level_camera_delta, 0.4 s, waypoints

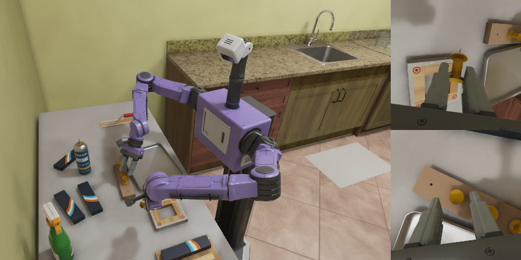R -246 902 963, -24 87 -43, -87 0 50, 39. L -118 849 736, -24 87 42, -27 -48 83, 22. Base. Camera 987, 4 56 83, 100 -8 0

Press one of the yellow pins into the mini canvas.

R500500500 L550497509515466461478 B500500500
